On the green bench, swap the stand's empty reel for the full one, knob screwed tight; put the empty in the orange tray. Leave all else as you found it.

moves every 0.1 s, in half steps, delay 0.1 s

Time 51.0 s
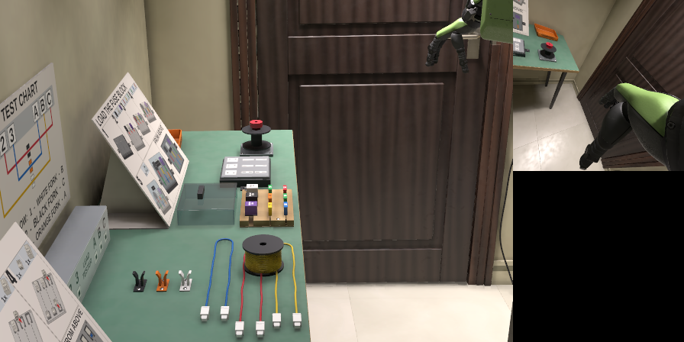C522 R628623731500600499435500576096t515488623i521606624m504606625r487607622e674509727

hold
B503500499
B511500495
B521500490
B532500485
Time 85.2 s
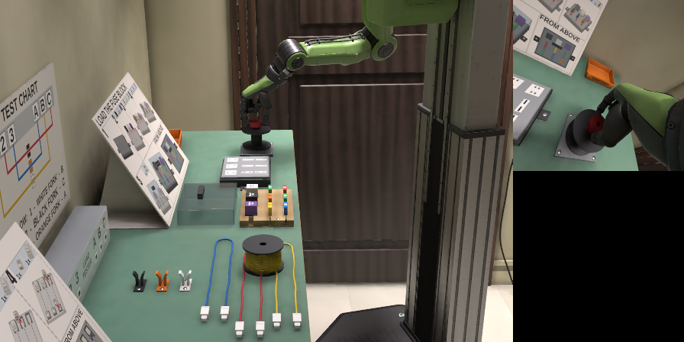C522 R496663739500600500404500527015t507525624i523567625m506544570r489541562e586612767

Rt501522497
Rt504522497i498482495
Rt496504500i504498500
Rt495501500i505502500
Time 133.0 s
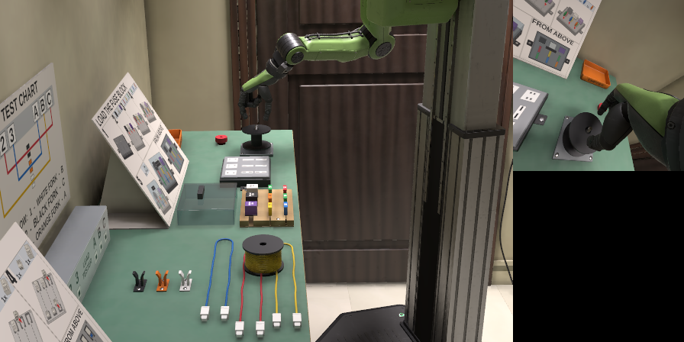C522 R495658740500600500405500532030t515516624i515578626m506544575r490540566e585611769

Rt500481501i505519501m498519539
Rt500476499i505519500m500551546
Rt500482497i506516497m501554531
Ri504509498m502536510
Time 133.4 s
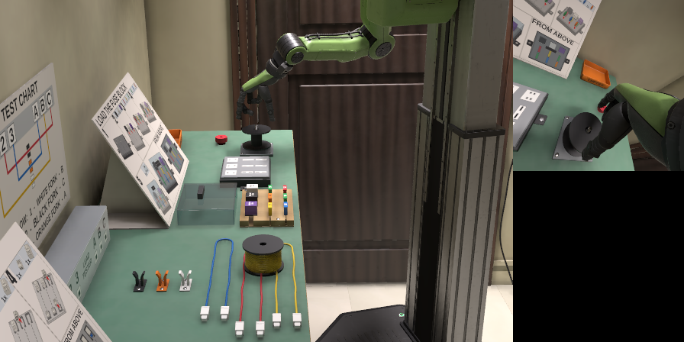C522 R495658740500600500405500532088t515491624i521601626m505587625r490540566e585611769

Rm501519500
hold
hold
hold
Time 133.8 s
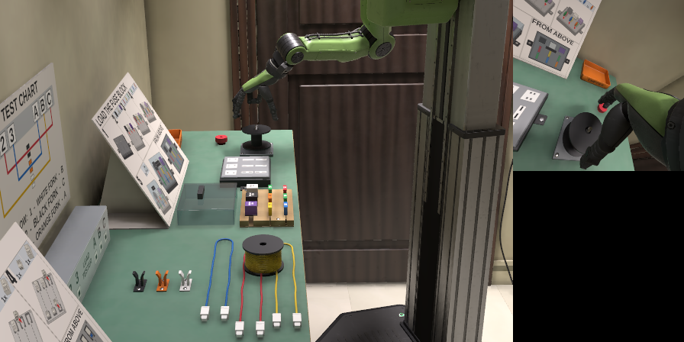C522 R495658740500600500405500532096t515488623i523606624m506606625r490540566e585611769

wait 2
R500514500500496500500t500503501i500497501m500497500
R500530500500492500500
R502542500500490500500
R502544500500490500500
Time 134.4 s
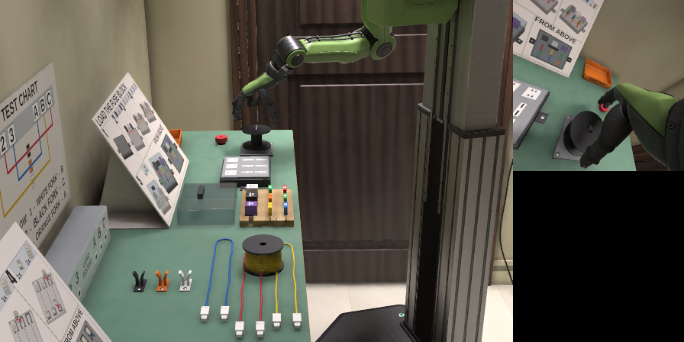C522 R495662740500600500404500528096t515490623i523603625m506603625r490540566e586612767

R500540500500492500500
R500530498500494500500
R500516498500496500500
R500504500
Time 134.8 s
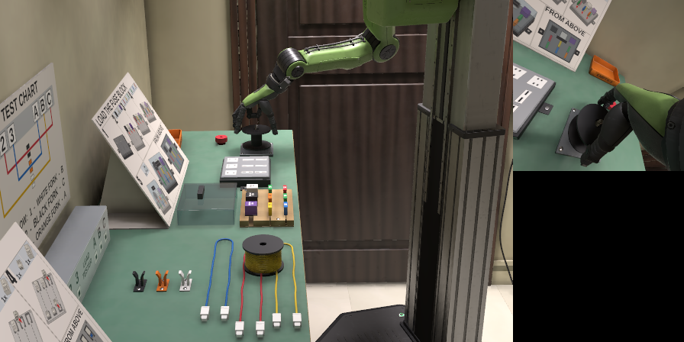C522 R496670740500600500403500523096t515491624i523603625m506603625r490540566e587613765

hold
hold
Rt500507501i500495500m500496500
Rt500508501m500495500
Ri500495500m500495500
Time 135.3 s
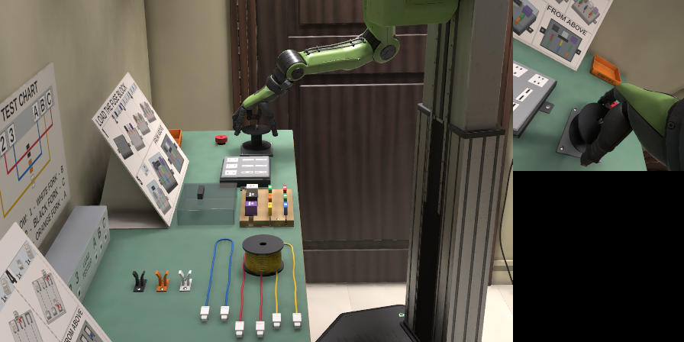C522 R496670740500600500403500522091t515495624i523599626m506601625r490540566e587613765

Rt500505500i500495500m500495500
Rt500504500i500495500m500495500
Rt500504500i500495500m500495500
Rt500499500i500495500m500495500
